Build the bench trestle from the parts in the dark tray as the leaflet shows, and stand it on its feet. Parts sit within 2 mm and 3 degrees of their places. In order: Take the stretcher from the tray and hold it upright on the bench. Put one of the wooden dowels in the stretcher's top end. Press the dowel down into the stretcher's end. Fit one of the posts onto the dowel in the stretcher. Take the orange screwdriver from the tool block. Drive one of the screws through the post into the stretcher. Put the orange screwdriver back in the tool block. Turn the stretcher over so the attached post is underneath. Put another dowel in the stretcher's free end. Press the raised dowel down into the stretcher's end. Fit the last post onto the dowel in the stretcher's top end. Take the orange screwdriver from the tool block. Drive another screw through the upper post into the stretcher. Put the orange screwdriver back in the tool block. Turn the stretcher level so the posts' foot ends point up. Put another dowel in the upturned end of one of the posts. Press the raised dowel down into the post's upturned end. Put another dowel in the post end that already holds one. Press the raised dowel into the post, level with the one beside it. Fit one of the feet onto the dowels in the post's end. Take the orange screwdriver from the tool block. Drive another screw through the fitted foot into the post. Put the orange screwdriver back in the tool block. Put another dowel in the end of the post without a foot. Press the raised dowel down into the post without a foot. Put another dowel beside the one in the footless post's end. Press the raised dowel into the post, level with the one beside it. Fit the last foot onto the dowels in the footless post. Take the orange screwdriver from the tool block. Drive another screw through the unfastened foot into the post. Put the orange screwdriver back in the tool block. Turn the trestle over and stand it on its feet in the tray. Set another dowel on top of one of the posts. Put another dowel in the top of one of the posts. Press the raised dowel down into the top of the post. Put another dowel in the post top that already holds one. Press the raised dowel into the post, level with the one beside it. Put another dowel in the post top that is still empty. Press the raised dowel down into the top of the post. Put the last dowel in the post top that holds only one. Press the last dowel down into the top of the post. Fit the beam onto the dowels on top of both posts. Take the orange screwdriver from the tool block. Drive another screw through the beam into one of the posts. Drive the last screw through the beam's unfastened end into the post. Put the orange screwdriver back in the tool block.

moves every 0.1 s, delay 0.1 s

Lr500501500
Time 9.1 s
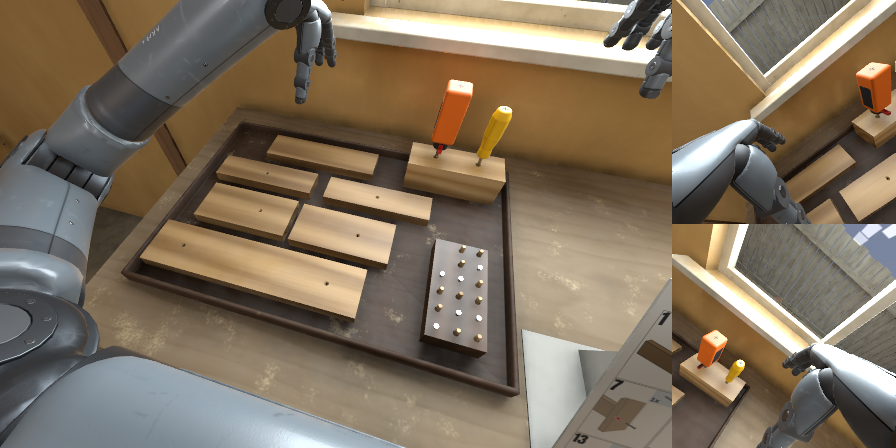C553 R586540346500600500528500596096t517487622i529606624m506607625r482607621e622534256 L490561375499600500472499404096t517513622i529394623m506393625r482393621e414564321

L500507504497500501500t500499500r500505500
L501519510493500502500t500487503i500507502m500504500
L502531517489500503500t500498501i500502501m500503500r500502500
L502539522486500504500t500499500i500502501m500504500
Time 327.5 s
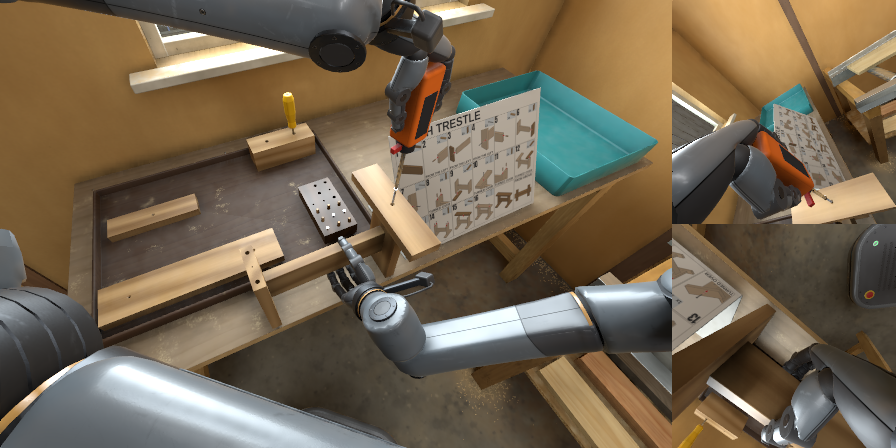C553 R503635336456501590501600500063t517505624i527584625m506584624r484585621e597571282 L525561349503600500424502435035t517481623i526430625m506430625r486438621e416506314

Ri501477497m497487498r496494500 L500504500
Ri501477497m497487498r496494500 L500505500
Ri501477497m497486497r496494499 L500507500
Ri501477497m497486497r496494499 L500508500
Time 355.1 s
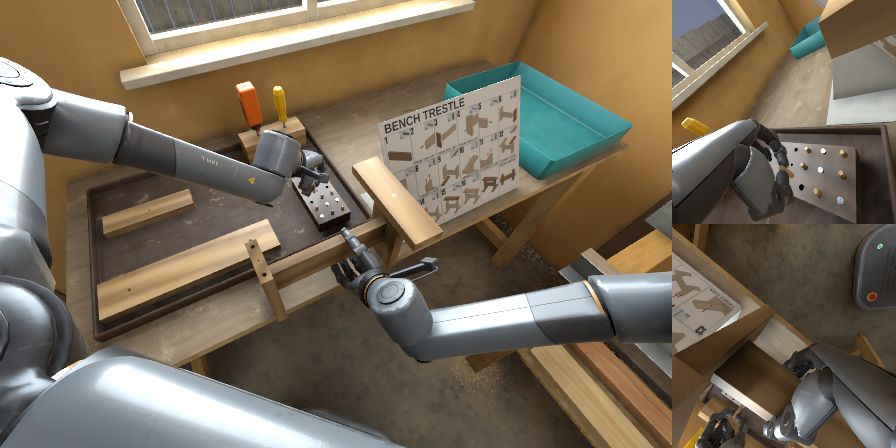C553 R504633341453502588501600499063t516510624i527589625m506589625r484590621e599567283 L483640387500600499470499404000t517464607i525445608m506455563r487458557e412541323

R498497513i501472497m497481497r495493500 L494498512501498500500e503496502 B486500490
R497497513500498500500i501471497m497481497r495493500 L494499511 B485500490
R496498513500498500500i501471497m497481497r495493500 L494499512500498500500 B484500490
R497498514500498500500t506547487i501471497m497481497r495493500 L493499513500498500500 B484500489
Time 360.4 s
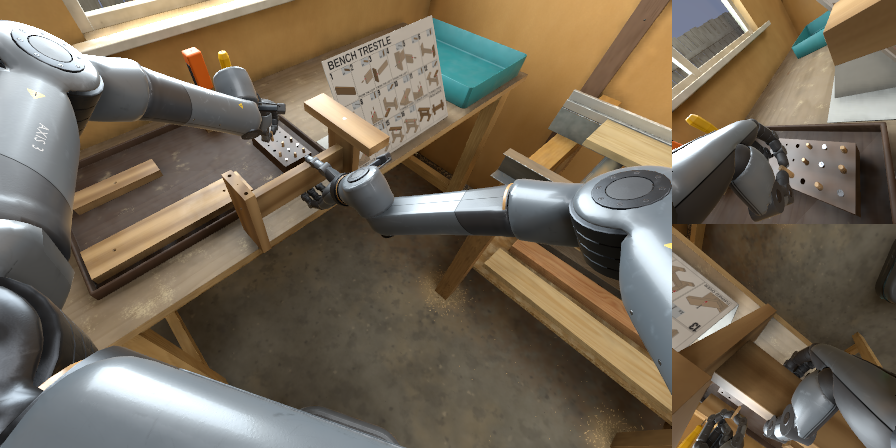C553 R485625386434502575502600499063t516510624i527590625m506590625r484590621e572557299 L453631426500600499494500400000t517464607i525445608m506455563r487458557e423538328

Ri501471497m497480497r496492500 L500499499
Ri501471497m497480497r496492500
Rt505546487i501471497m497480497r496492500
Ri501471497m497480497r496492500
R499494500i501471497m497480497r496492500
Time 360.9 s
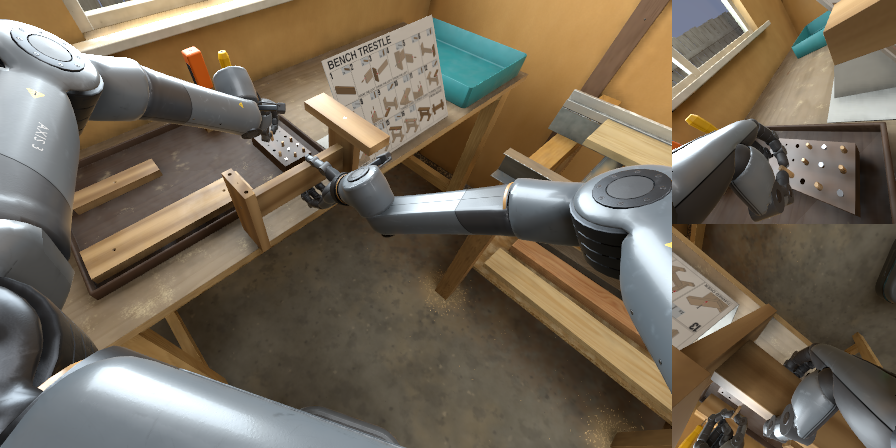C553 R484625386434502575502600499063t517510624i527590625m506590625r484590621e572557299 L453631426500600499494499400000t517464607i525445608m506455563r487458557e423539328

R496489503i501471497m497480497r496492500
R492489505500501500500i501471497m497480497r496492500
R491494506i501471497m497480497r496492500
R493499505i501471497m497480497r496492500
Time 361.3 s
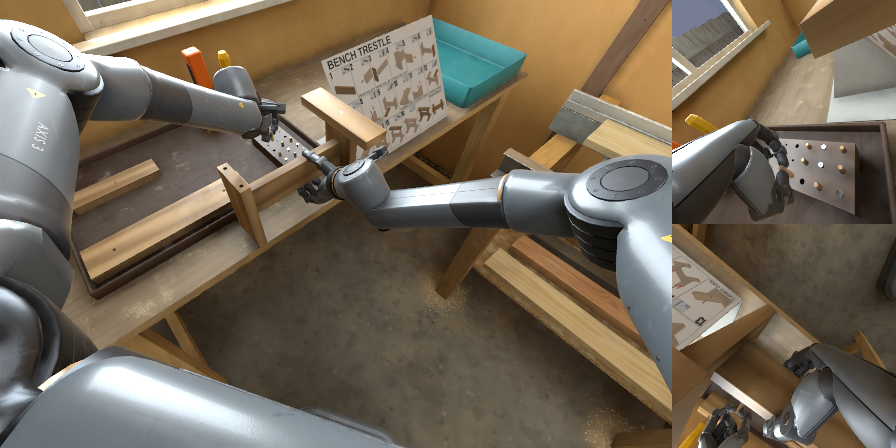C553 R482623388434502575502600499063t517510624i527590625m506590625r484590621e570555300 L453631426500600499494499400000t517464607i525445608m506455563r487458557e423539328

R496501503i501471497m497480497r496492500
R499502500i501471497m497480497r496492500
R500503499i501471497m497480497r496492500
R501503499i501471497m497480497r496492500
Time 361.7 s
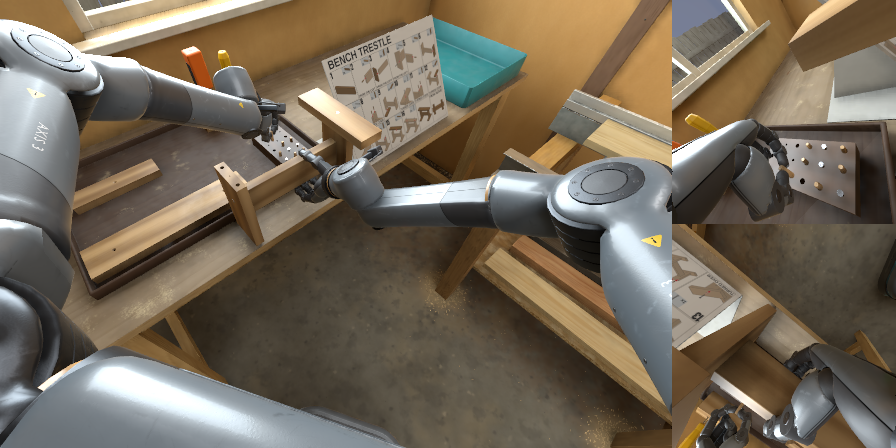C553 R480625390434502575502600499063t517510624i527590625m506590625r484590621e567556300 L453632426500600499494499400000t517464607i525445608m506455563r487458557e423539328

R500503498i501471497m497480497r496492500
R500501499i501471497m497480497r496492500
Ri501471497m497480497r496492500
Ri501471497m497480497r496492500
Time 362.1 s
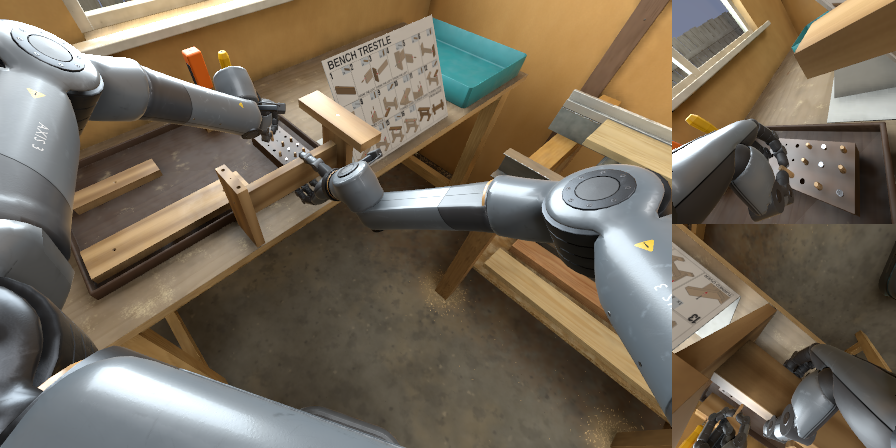C553 R480626390434502575502600499063t517510624i527589625m506590625r484590621e566558300 L453631426500600499494499400000t517464607i525445608m506455563r487458557e423539328

Ri501471497m497480497r496492500
Ri501471497m497480497r496492500
Ri501471497m497480497r496492500
Ri501471497m497480497r496492500
Ri501471497m497480497r496492500
Ri501471497m497481497r496492500
R500500498i501471497m497481497r496492500
Ri501471497m497481497r496492500
Ri501471497m497481497r496492500
Ri501471497m497481497r496492500
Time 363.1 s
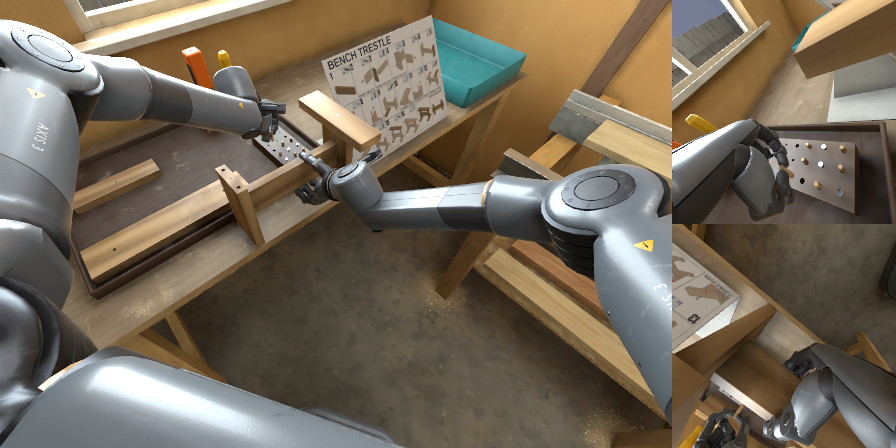C553 R480626390434502575502600499063t517510624i527589625m506590625r484590621e566558300 L453631426500600499494499400000t517464607i525445608m506455563r487458557e423539328

Ri501471497m497481497r496492500
Ri501471497m497481497r496492500
R500502498i501471497m497481497r496492500
R500504498i501471496m497481496r496493500
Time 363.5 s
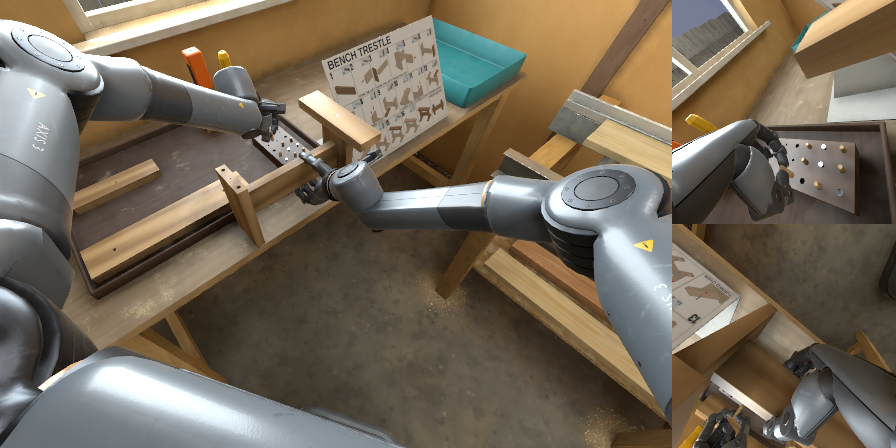C553 R480626390434502575502600499063t517510624i527589625m506589625r484590621e566558300 L453631426500600499494499400000t517464607i525445608m506455563r487458557e423539328

Ri501472496m497481496r496493500
Ri501472497m497482497r496493500
R501503498499500500500i501473497m497482497r496493500
Ri501473497m497483497r496493500
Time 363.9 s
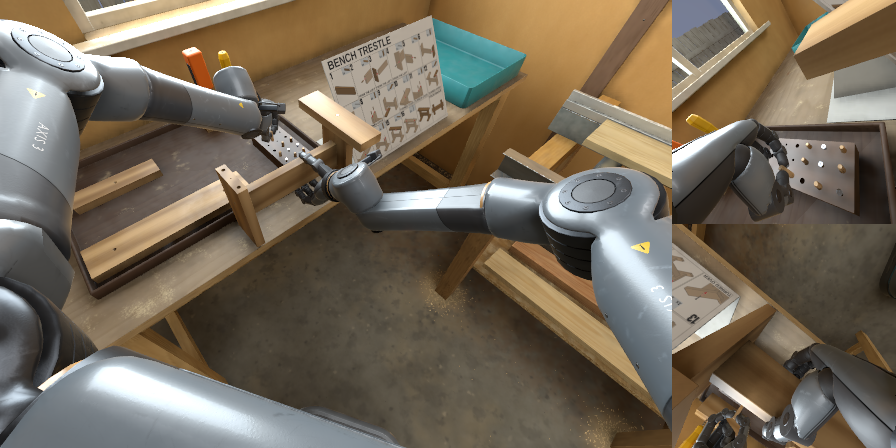C553 R480627391434502576502600500063t517508624i527587625m506588624r484588621e566559300 L453631426500600499494499400000t517464607i525445608m506455563r487458557e423539328

Ri501473497m497483497r496493500
Ri501473497m497483497r496493500
Ri501473497m497483497r496493500 L500498498
Ri501473497m497483497r496493500 L498489490500503500500
